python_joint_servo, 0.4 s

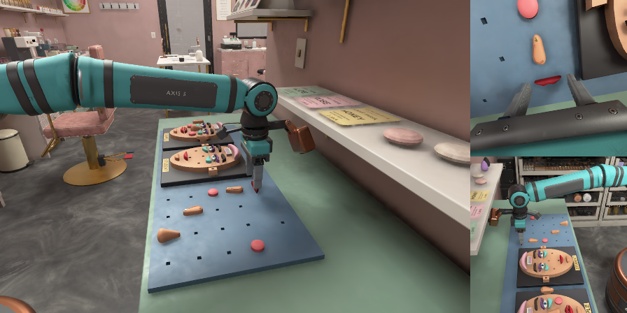R joints -17 29 71 0 80 8, 901 250 48, 0 0 -100, -14 99 0, 64. Camera 802 -376 418, 7 90 -43, 100 -8 -1
arm.servo_j([-0.289, 0.499, 1.234, 0.000, 1.403, 0.144])
arm.gripper.move(0.064)

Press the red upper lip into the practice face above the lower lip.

arm.servo_j([-0.286, 0.505, 1.224, -0.003, 1.406, 0.143])
